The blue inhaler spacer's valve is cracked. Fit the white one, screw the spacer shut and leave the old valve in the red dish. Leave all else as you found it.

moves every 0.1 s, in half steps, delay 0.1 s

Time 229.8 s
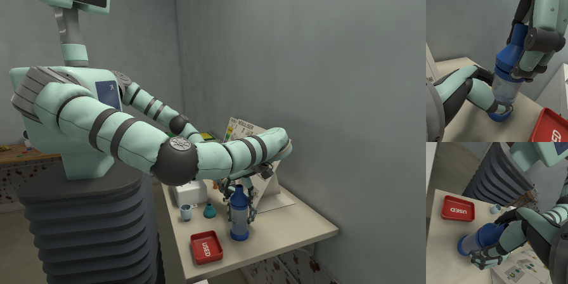C518 R515592396500600500415500552061t513502605i518575606m503575605e479540346 L517612397486557419402501518045t513494605i518436605m504436605e460554488

R498498499500610500500t500501500
R498498500500610500500 Lt501465493
R500496502500610498500
R500496502501610498500e442518445
R499496502501610498500
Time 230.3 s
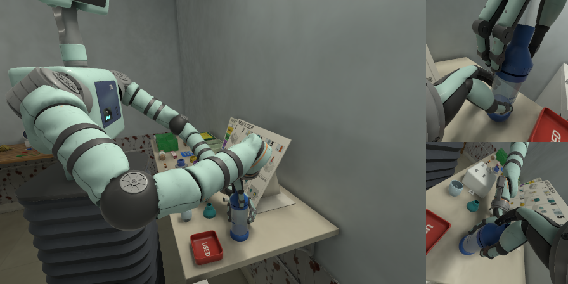C518 R515592395500600498501502600062t513502605i518576606m503576605e465547326 L517612396486557419402501518045t513494605i518436605m504436605e460554488

R499496502502610500500e458520474
R499496504502608500500
R499498504501608498500
R499496502501610498500e483556539
R500496502500610498500
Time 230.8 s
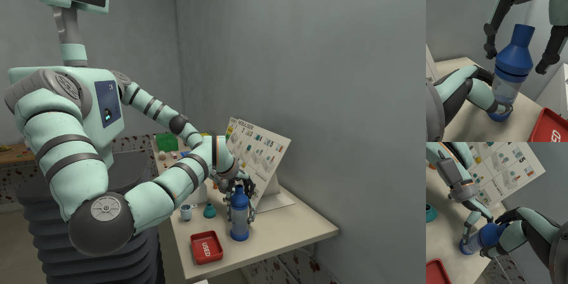C518 R515592395499600500580501560062t513502605i518576606m503576605e455554321 L517612396486557419402501518045t513494605i518436605m504436605e460554488

R500496502498610499500t500502500i500499500m500497500
R499496502498610499500t500504500i500497500m500495500
R498496500497602497500t500504500
R496496501498564499500t500504500i500496500m500495500
R497496503498524499500t500504500i500497500m500495500
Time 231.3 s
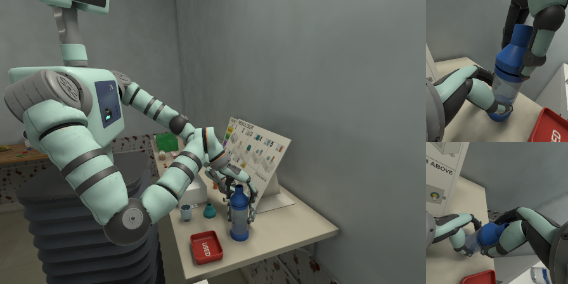C518 R516592395500600501591501458055t513505605i518574606m503572605e452571346 L517612396486557419402501518045t513494605i518436605m504436605e460554488

Rt500504500i500496500m500495500
Rt500504500i500496500m501500500
R498498499498498500500t500499500i500496500m500501500
R498498500498490500500t499500500i500500499m500499500
R499496502500454500500t500508500i500496500m500495499
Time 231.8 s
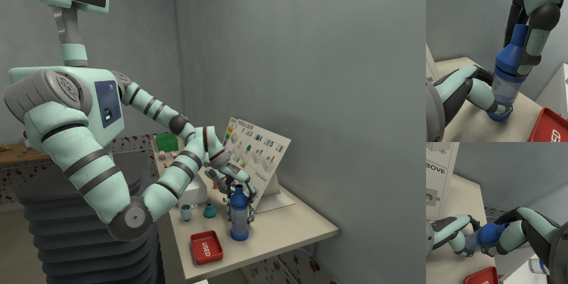C518 R516592395500600500589500455051t513507605i518570606m503571606e452573350 L517612396486557419402501518045t513494605i518436605m504436605e460554488

R497496503500414500500t501518498i500490499m500493498
R496496499500394502500t501523496i499486498m500491498
R496496499502390501500
R498496499502390501500t500523496i499485498m501490498
R498496500502388500500
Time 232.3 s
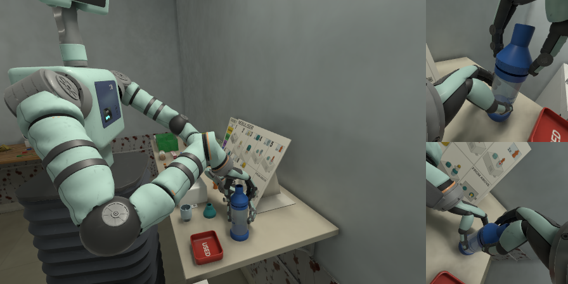C518 R515592396500600499593501537047t513509604i517569605m503569605e455559327 L517612396486557419402501518045t513494605i518436605m504436605e460554488

R499496502502390500500e519446470
R498496500502390501500
R500496500500392502500e537476517
R500496502500392500500
R499496502502390501500
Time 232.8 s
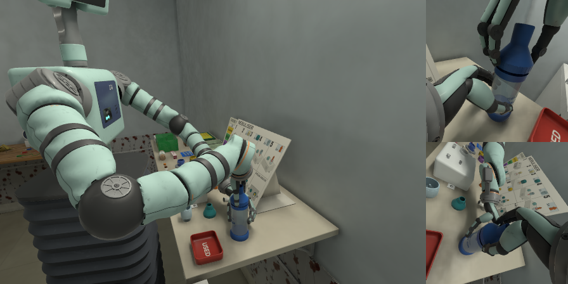C518 R515592395500600499526501597047t513509604i518568605m503569605e461546321 L517612396486557419402501518045t513494605i518436605m504436605e460554488

R499496502500388502500
R499496502500390500500
R497494503500390500500
R497494503500390500500
R499494502500396500500
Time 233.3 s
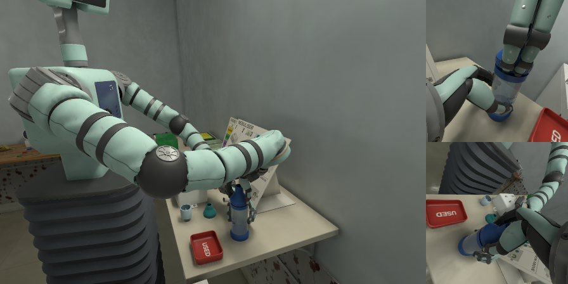C518 R515592395500600500423500564047t513509605i518568605m503569605e475541338 L517612396486557419402501518045t513494605i518436605m504436605e460554488

R499490502498434500500
R497482503498476500500
R496472501
R496466501
R498464500
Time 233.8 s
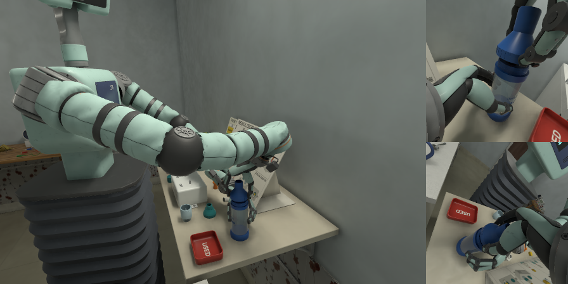C518 R515588395500600500405500530047t513509605i518568605m503569605e482536348 L517612397486557419402501518045t513494605i518436605m504436605e460554488

R498466500
R499478502
hold
hold
R496498501
R498496500 Lt500473496i500514497m499511497
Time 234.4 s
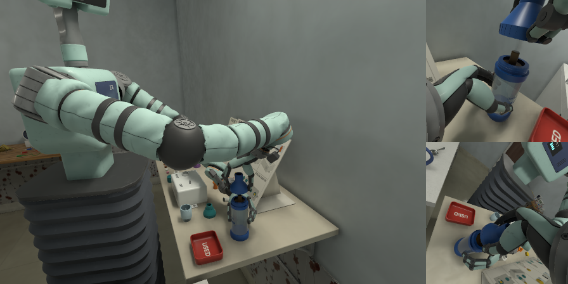C518 R515582395500600500405500530047t513509604i518568605m503569605e483532346 L517612396486557419402501518045t513494605i518436605m504436605e460554488

R511492503501500498500 Lt500491499i500505499m500504499
R525488508502500493500 Lt500501500i500499500m500499500
R540484510502500485500 Lt500501500i500499500m501499500
R552484511504500476500 Lt500501500i500498500m500498500
R551488514507500469500 Lt500501500i500498500m500498500
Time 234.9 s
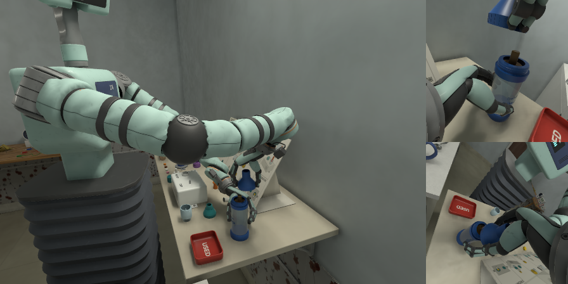C518 R523580397508600502405507530047t513509604i518568605m503569605e484531350 L517612396486557419402500518049t513496605i518434605m504435605e460554488

R547492513510500465500 Lt500504500i500493500m500493500
R546494511510500460500 Lt500509500i500488500m500487500
R544496509509500461500 Lt500507500i500488500m500487500
R544500509509500463500 Lt500502500
R546500511509500463500
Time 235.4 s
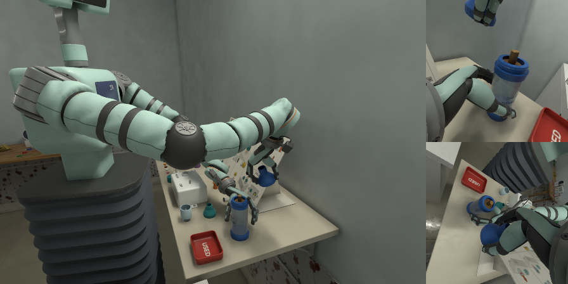C518 R538579400539591510412535531047t513509604i518568605m503569605e483534350 L517612396486557419402500518070t513504605i518422605m504422606e460554488

R547500513509500463500 L497494503
R545502513509500463500 L494490501
R542500510510500465500 L492484502
R535500510509500469500 L490476501504500499500
R520498507505500478500 L491462498512502497500
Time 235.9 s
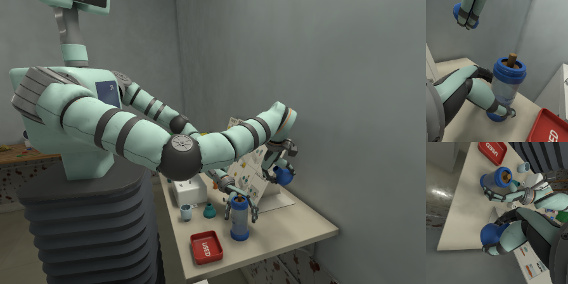C518 R551580403566573518427558536047t513509604i518568605m503569605e481540350 L516610396486558420402500518070t513502605i518420605m504420605e460555489

R507498504503500487500 L493450496519504495500e516474514
R502498501 L495440497527504493500
L495436495533504492500
L497442495535504491500
L497448495535504491500
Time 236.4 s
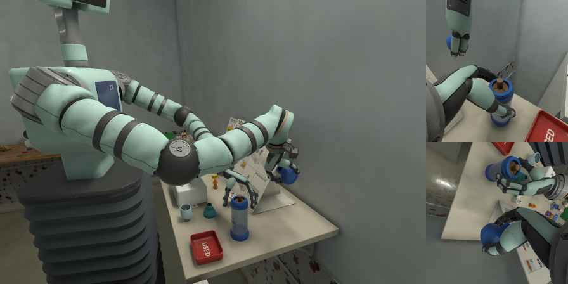C518 R554580404572567519432563537047t513509604i518568605m503569605e480542349 L515596396488576436402502521070t513502605i518420605m504420605e465546493

L495452495535504491500
L495458495537506493500t499498500i500503500m500503500
L495464497537506493500t499492500i500508500m500508500
L498472499537504491500t500489500i500512500m500512500
L495480497537504491500t500489500i500512500m500512500
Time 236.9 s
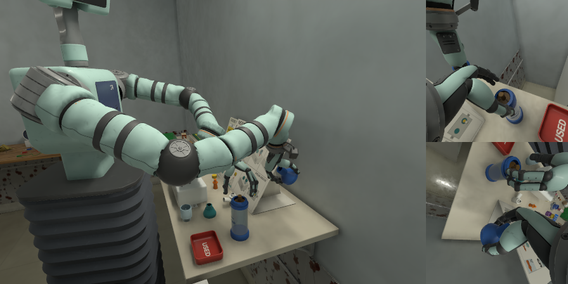C518 R554580404572567519432563537047t513509604i518568605m503569605e480542349 L515586395493594466403502525061t513498605i518425605m504424605e473526486

L495484497535504491500t500490500i500512500m499512500
Rt502523496i500486498m500491499 L495486497533504492500t500490500i500511500m499512500
L498490499531504492500t500490500i500505500m500505500
L498492499521504495500t500492500i500505500m500505500
L496494501512502497500t500494499i499506499m500504499
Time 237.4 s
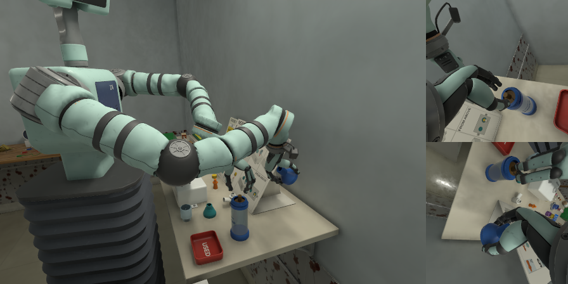C518 R554580404572567519432563537047t513509605i518568605m503569605e480542349 L515584395500600496404501529031t513483605i518440605m503440606e474512472

Lt500499500i500502500m500502500
L499496502502500500500t500495499i500504499m500502499
Lt500499500i500499500m500499500
Li500499500
Lt500501500
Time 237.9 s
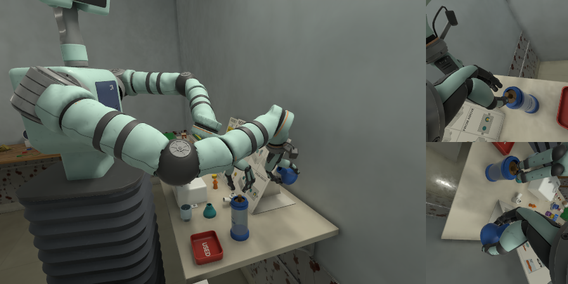C518 R554580404572567519432563537047t513509605i518568605m503569606e480542349 L515583395500600500405500530022t513478604i518444605m503442605e474511469

hold
hold
R495494503
Lm500501500
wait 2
L497502503
L497510503
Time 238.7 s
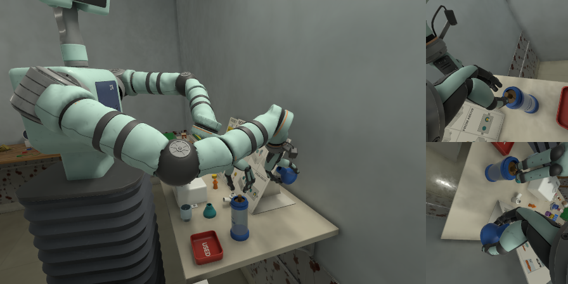C518 R554580404572567519432563537047t513509605i518568605m503569606e480542349 L515583395500600500405500530023t513479604i518443605m503443605e474511469

L499518502
L499522502
L497520503
L497514503
L497506503
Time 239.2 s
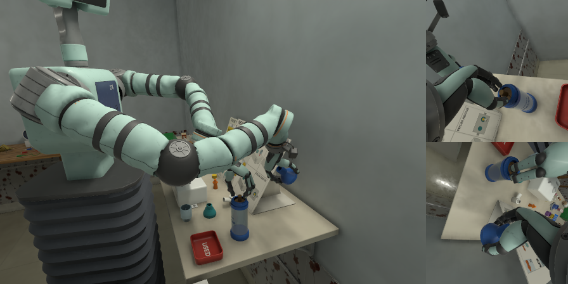C518 R554580404572567519432563537047t513509605i518568605m503569606e480542349 L515589395500600500405500530023t513479604i518443605m503443605e473514468

hold
L499498502
Lt500498500i500502500m500502500
Lt500496500i500504500m500504500
Lm500504500
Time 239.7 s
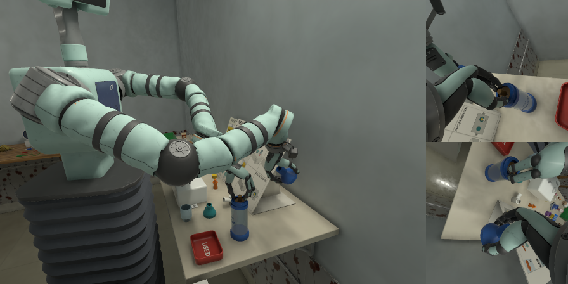C518 R554580404572567519432563537047t513509605i518568605m503569606e480542349 L516590395500600500405500530022t513478604i518444605m503444605e473515468

Lt500496500i500504500m500504500
Lt500497500i500504500m500505500
Lt500497500i500504500
Lt500497500i500504500m500505500
Lt500497500i500504500m500505500
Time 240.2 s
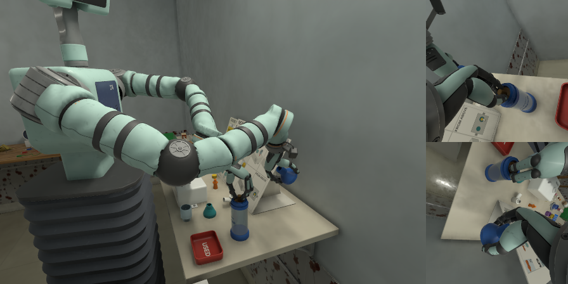C518 R554580404572567519432563537047t513509605i518568605m503569606e480542349 L516590395500600500405500530011t513473604i518449605m503450605e473515468

Lt500497500i500505500m500505500
Lt500501500i499500500m500505500
Lt500499500i500501500m500501500
Lt500494498i500503498m500500499
Lt501489497i500506498m500501499
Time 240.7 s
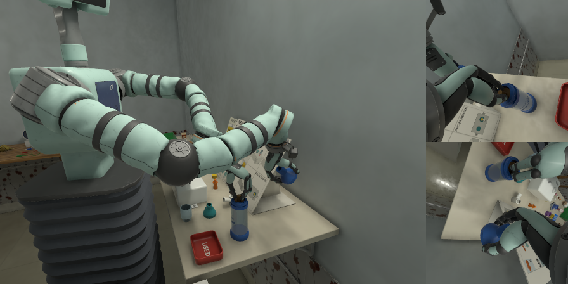C518 R554580404572567519432563537047t513509605i518568605m503569606e480542349 L516590395500600500405500530007t513473605i518452606m503455606e473515468

Lt500492498
hold
Lm501503498
Lt501493498
hold
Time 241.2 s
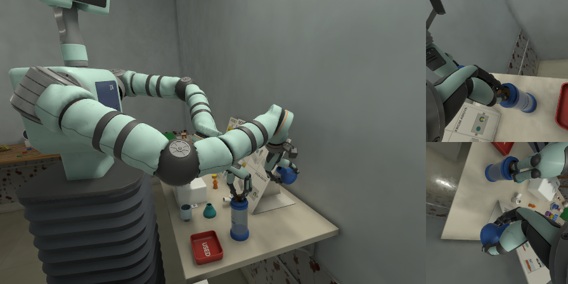C518 R554580404572567519432563537047t513509605i518568605m503569606e480542349 L516590395500600500405500530005t513471604i518453605m503454605e473515468

Lm500502499
hold
L497492503
L496486501t501492497
L492476500
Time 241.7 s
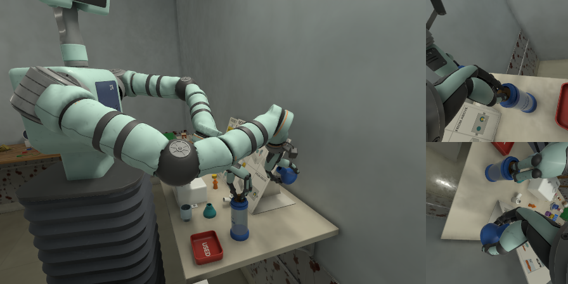C518 R554580404572567519432563537047t513509605i518568605m503569606e480542349 L515590396500600500405500530005t513471604i518453605m504454605e473515468

L484470496500504500500
L467478484500512500500i499506498
L447492472500522500500t501492498m500503499
L433516463500530500500e496518493
L428538461500536500500
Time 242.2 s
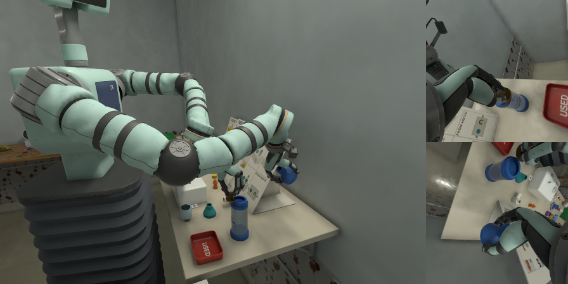C518 R554580404572567519432563537047t513509605i518568605m503569606e480542349 L507586391500600500409500541005t513470604i518452605m503454605e474511468

L433554463498538500500
L438564468498536500500t501491497i500507497e488562493
L448570476500534500500t501490497e483586496
L463568483500528500500e476594504
L475550490498518500500e478572504
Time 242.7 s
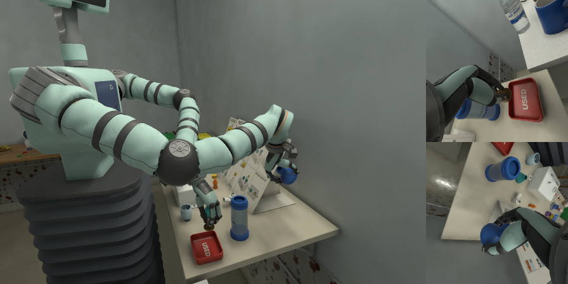C518 R554580404572567519432563537047t513509605i518568605m503569606e480542349 L491603381500600501428500569004t513470604i518453605m503454605e471526465

L484528496498510500500e484544504
L494512500
hold
hold
hold
L497496503
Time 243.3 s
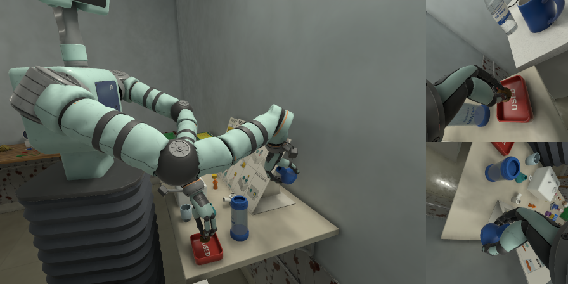C518 R554580404572567519432563537047t513509605i518568605m503569606e480542349 L489610380500600500432500574004t513470604i518453605m503454605e467537466

L497498503
L499504502
L498514500
L496526501
L497532503
L497526503
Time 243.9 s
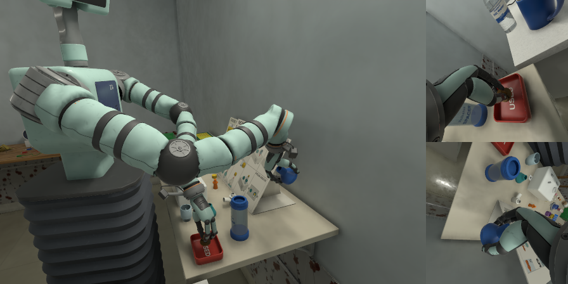C518 R554580404572567519432563537047t513509605i518568605m503569606e480542349 L489613380500600500432500574004t513470604i518453605m503454605e466539465

L499518502
L499510502
Lt501493498i499505499
Lt500498499i500502499m500501499
Lt500501500i500499500m500499500
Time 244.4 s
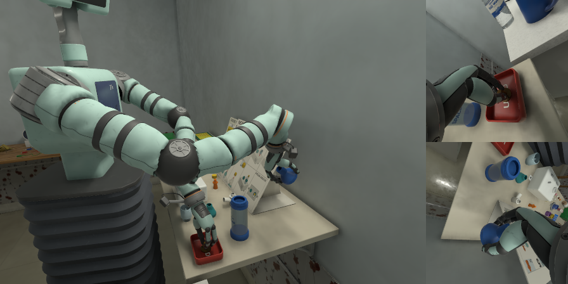C518 R554580404572567519432563537047t513509605i518568605m503569606e480542349 L489619380500600500432500574004t513470604i518453605m503454605e464542464

Lt500501500m500498500
Lt500502500i500498500m500498500
Lt500502500i500498500m500497500
Lt500506500i500494500m500493500
Lt500508500i500491500m500489500
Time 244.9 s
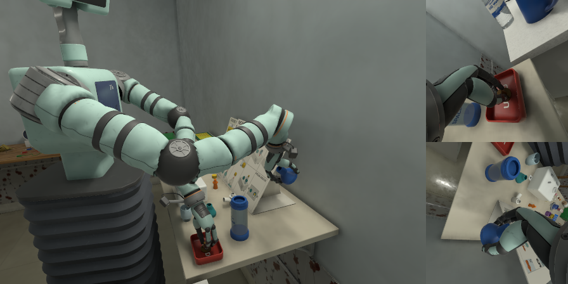C518 R554580404572567519432563537047t513509605i518568605m503569606e480542349 L489618380500600500432500574009t513473604i518450605m503452605e464542464

Lt500506500m500491500
hold
hold
hold
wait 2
Li499500500
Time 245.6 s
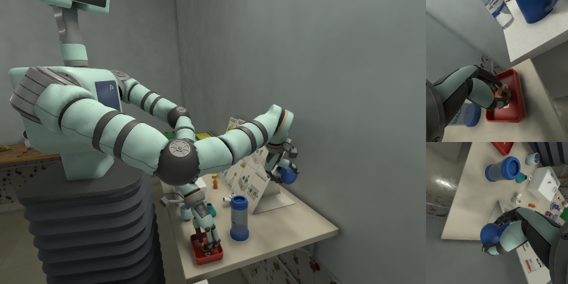C518 R554580404572567519432563537047t513509605i518568605m503569606e480542349 L489618380500600500432500574026t513480604i518441605m503441605e464542464

L496490501
L497480503
L495466512500496500500
L492452525500490500500
L485446545500478500500
L477450564500464500500e531438531
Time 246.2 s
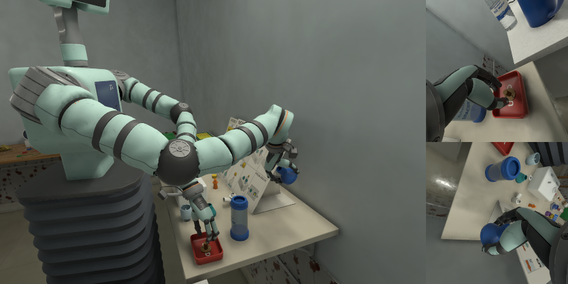C518 R554580404572567519432563537047t513509605i518568605m503569606e480542349 L488612382500600500430500571026t513480604i517441605m503441605e467538467

L472458575502450500500e532398502
L473466581502438501500e522392482
L473472581502434501500e511420485
L473478581502434500500e504452493
L472482584502434500500e502460493
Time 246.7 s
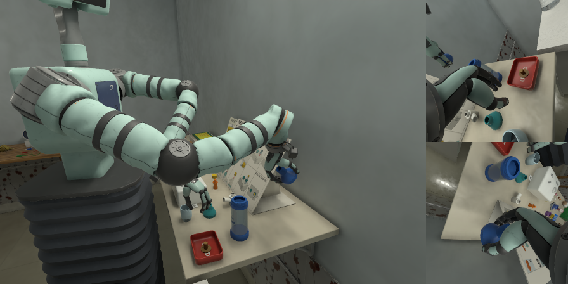C518 R554580404572567519432563537047t513509605i518568605m503569606e479542349 L482602402500600499405500530026t513480604i517441605m503441605e473516470

L472484586502434501500e500466492
L472486586502434501500
R499496502 L472486584502432500500
L472492584502432500500e502490508
L472492584502434501500e504490517
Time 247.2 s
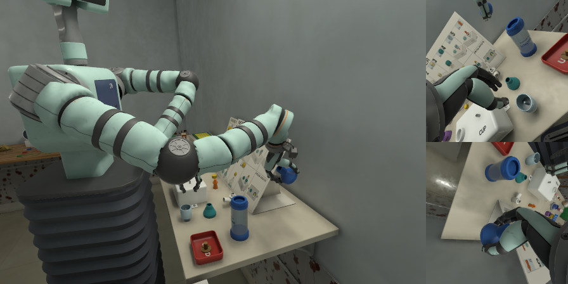C518 R554580404572567519432563537047t513509605i518568605m503569606e479541350 L474598424500600499405500469026t513480604i517441605m503441605e474509471

L472494584502434501500e505508534
L472494586502432500500
L470494586502432500500e505504550
L468502587502434501500e502512555
L470500584502434501500e499518570
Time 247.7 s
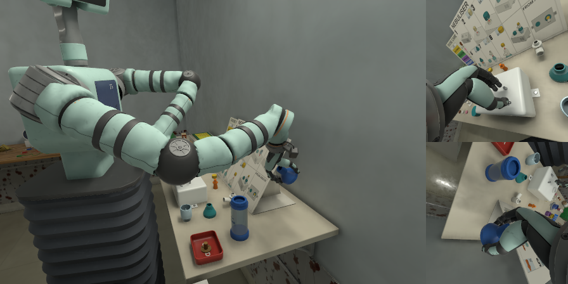C518 R554580404572567519432563537047t513509605i518568605m503569606e479541350 L467596446501600499441500419026t513480604i517441605m503441605e475509481

L472502584500432502500e494522582
L472506584500434500500e488526592
L472504586502434500500
L472506584502434501500
L471508582500434502500
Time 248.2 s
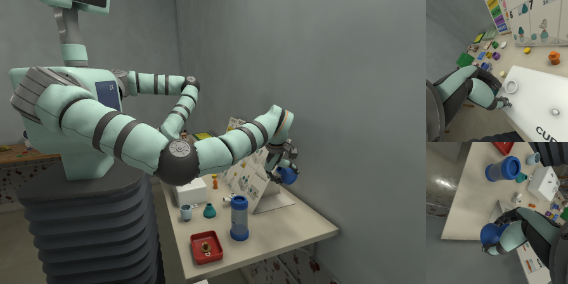C518 R554580404572567519432563537047t513509605i518568605m503569606e480542349 L460597469501600500500500400026t513480604i517441605m503441605e473515504

L469510582500436500500
L471512582500436500500
L473514581502436500500
L473518579502436500500
L472524577500438500500
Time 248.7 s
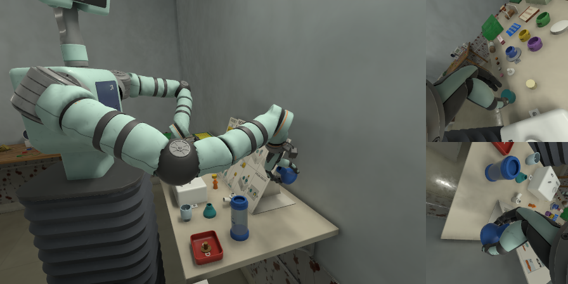C518 R554580404572567519432563537047t513509605i518568605m503569606e480542349 L453601492500600500559500419026t513480604i517441605m503441605e458520532

L474530577500444500500
L477534570500458500500
L478534559500474500500
L485524539502488500500
Ri498486498m501491499 L492512518
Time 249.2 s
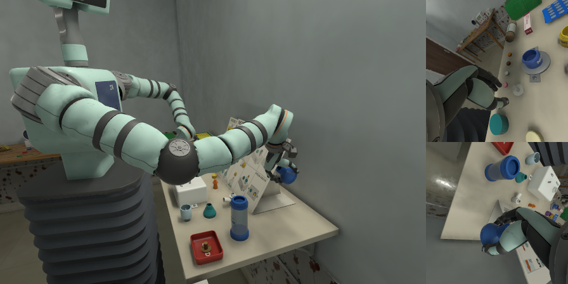C518 R554580404572567519432563537047t513509605i518568605m503569606e480542349 L446610512500600499588500453026t513480604i517441605m503441605e439522548

L497502505
hold
hold
L498498499
hold
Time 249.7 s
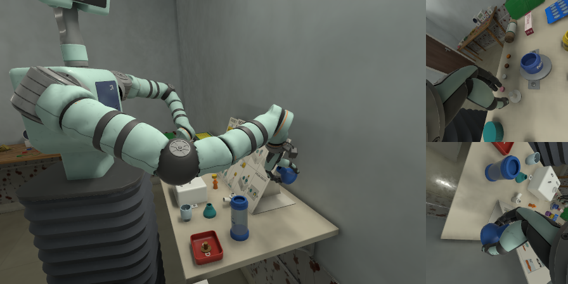C518 R554580404572567519432563537047t513509605i517568605m503569606e480542350 L445612514500600500589500454026t513480604i517441605m503441605e437522549

hold
hold
L499498496
hold
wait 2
L500500502
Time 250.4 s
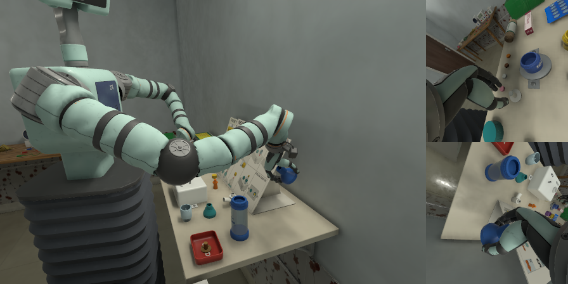C518 R554580404572567519432563537047t513509605i517568605m503569606e480542349 L445612514500600500589500454026t513480604i517441605m503441605e437523549

L503506505
L506516507
L503522505
L500522502
L500520498
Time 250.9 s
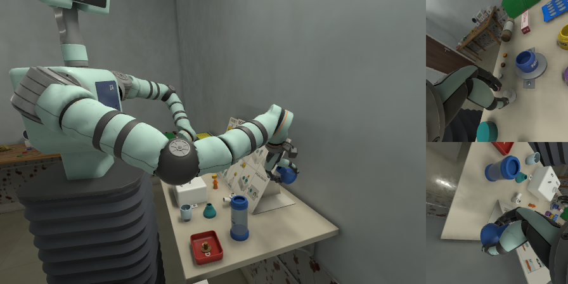C518 R554580404572567519432563537047t513509605i517568605m503569606e480542349 L446615515500600500589500454026t513480604i517441605m503441605e438525548

L500514498
L498506499
Rt500523496
hold
Lt500498500i500502500m500503500
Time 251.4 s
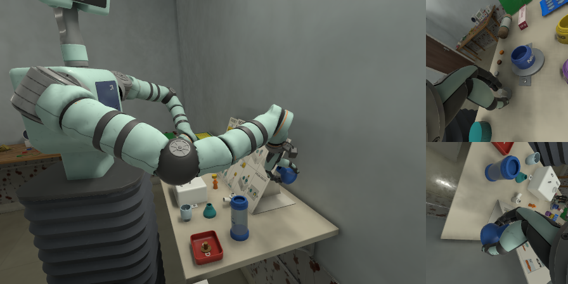C518 R554580404572567519432563537047t513509605i517568605m503569606e480542349 L447620516500600500589500454026t513480604i517441605m503441605e438527547

Lt500496500i500505500m500505500
Lt500496500
Lt500496500i500505500m500505500
Lt500496500i500505500m500505500
Li500505500m500505500
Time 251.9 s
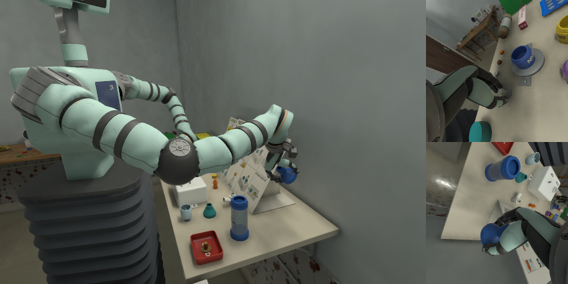C518 R554580404572567519432563537047t512509604i517568605m503569606e480542349 L447620516500600500589500454017t513476604i517446605m503446605e438527547

Lt500496500i500505500m500505500
Lt500496500i500505500m500505500
Lt500496500i500505500m500505500
Lt500501500i500500499m500505500
Lt500498500i500503499m500500499
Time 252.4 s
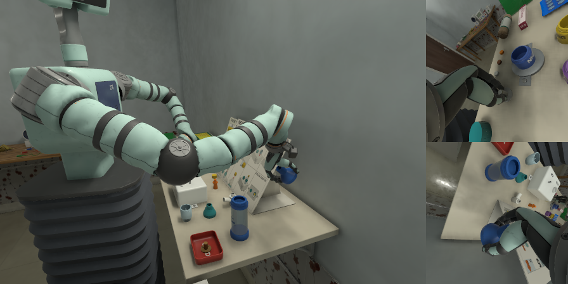C518 R554580404572567519432563537047t512509604i517568605m503569606e480542349 L447620516500600500589500454008t513473605i517451606m503453605e438527547

Lt501493498i500505498m500500499
Lt501488497i500508498m500501499
Lt501488496i500508497
Li499509497m501503499
Li499510497
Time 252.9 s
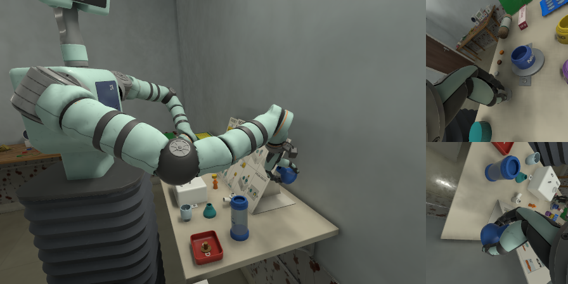C518 R554580404572567519432563537047t512509604i517568605m503569606e480542349 L447620516500600500589500454005t513471604i518452606m503455605e438527547

Lt502490497
hold
hold
L498494500
L500486498
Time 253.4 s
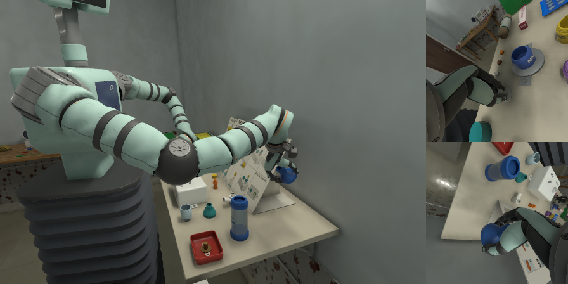C518 R554580404572567519432563537047t512509604i517568605m503569606e480542349 L447619516500600500589500454004t512471604i518453606m504456605e438527547

L502472491500504500500e500490502
L506458484500508500500
L515444469500518500500t503489497
L523434453500530500500
L529436443500542502500
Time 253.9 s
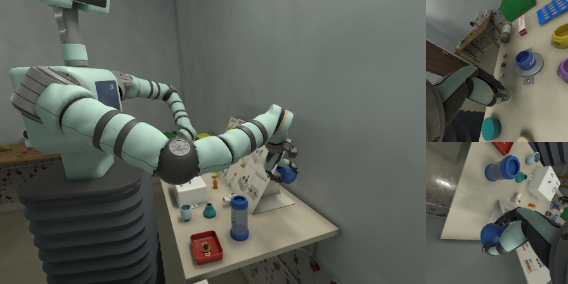C518 R554580404572567519432563537047t512509604i517568605m503569606e480542350 L449611512501600500585499448004t512471604i518453606m504456605e440523547

L532442438500550502500
L535448433500554500500
L537454433500556500500
L534458431500556500500
L536462429500554500500
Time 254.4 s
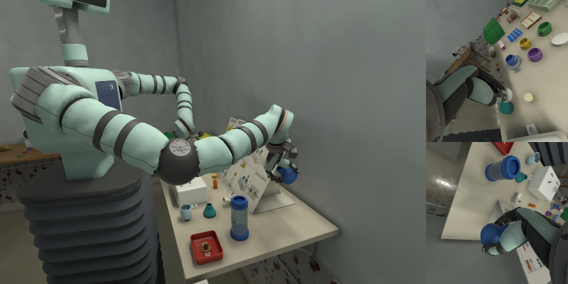C518 R554580404572567519432563537047t512509604i517568605m503569606e480542349 L457597497500600500557500418004t513471605i518453606m504456605e458514533

L537466428500554500500
L537466428500556500500t504489496
L537468428500556500500
L539472428498554500500
L539474426498554500500e518472432
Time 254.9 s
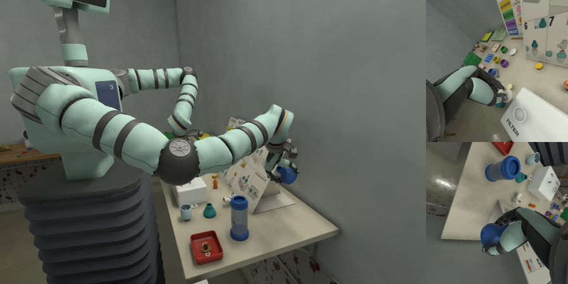C518 R554580404572567519432563537047t512509604i517568605m503569606e480542349 L469587476500600501501501400004t513471604i519453606m504456605e471503511

L539476426500556498500e513474439
L539478428500556498500
L539480426498556500500
L539482426498554500500
L539482426498554499500
